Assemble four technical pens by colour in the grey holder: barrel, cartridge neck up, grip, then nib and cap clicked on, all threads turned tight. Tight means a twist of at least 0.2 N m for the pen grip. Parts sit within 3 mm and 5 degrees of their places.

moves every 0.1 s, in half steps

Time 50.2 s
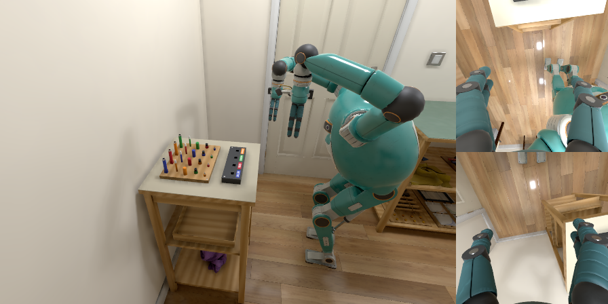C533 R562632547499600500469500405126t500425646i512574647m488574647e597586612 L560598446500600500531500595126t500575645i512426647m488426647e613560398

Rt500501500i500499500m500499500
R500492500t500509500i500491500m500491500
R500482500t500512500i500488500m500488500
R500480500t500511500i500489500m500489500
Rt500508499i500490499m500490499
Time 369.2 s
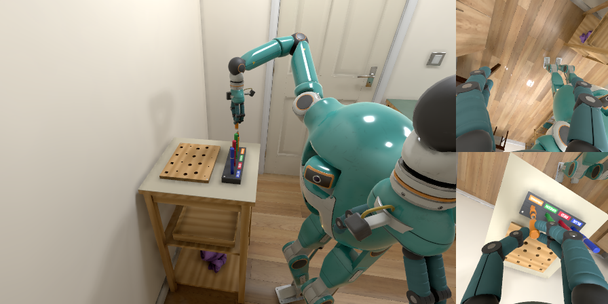C533 R509618496500600499535499406008t500488646i512512647m488514647e574545529 L549579298500600500475500597126t500575645i512426647m488426647e620542283

R508522502
R504524502
R502526500
R500526500
R500526500
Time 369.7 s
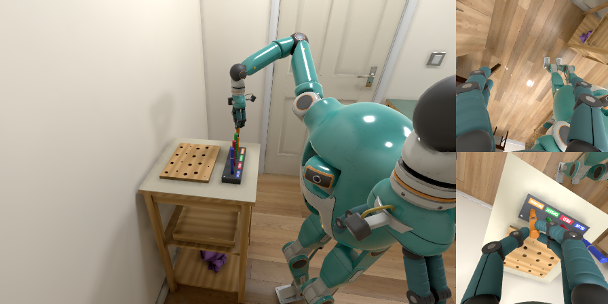C533 R510624496500600499535499406008t500488646i512512647m488514647e574545529 L549579298500600500475500597126t500575645i512426647m488426647e619542283

R502524502
R502516500
R500506500
hold
hold
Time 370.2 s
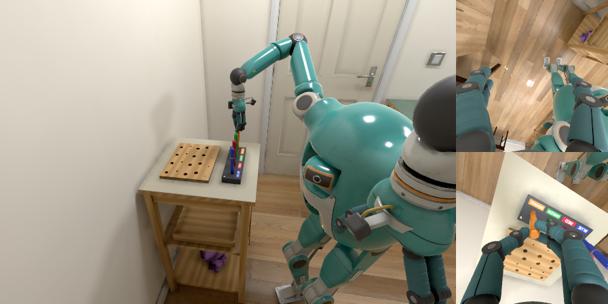C533 R510628497500600499535499406008t500488646i512512647m488514647e573545529 L549579298500600500475500597126t500575645i512426647m488426647e620542283

hold
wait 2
R500502500t500501500i500499500
R500504500t500499500i500499500m500499500
R500504500t500499500i500502500m500502500
Rt500497500i500503500m500503500
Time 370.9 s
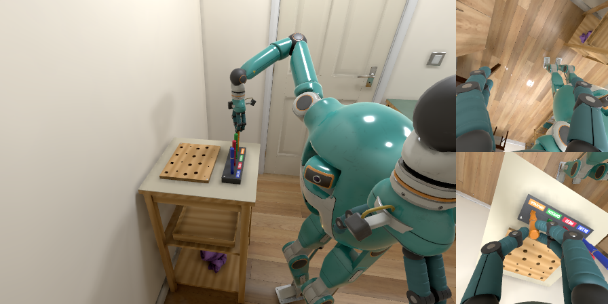C533 R510628497500600499535499406010t500487646i512513647m488515647e573545529 L549579298500600500475500597126t500575645i512426647m488426647e620542283

Rt500496500i500505500m500505500
R500498500
R500486500t500496500m500501500
R498472500m500499500
R492470496e500508504
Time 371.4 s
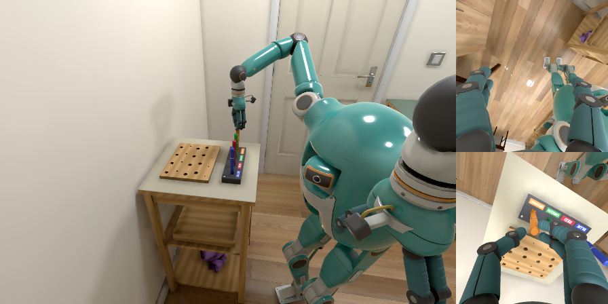C533 R510625497499600499535499406019t500482646i512517647m488518647e574545529 L549579298500600500475500597126t500575645i512426647m488426647e619542283

R486474489
R488486491
Ri500499500
hold
hold
Rt500507500i500494500m500494500
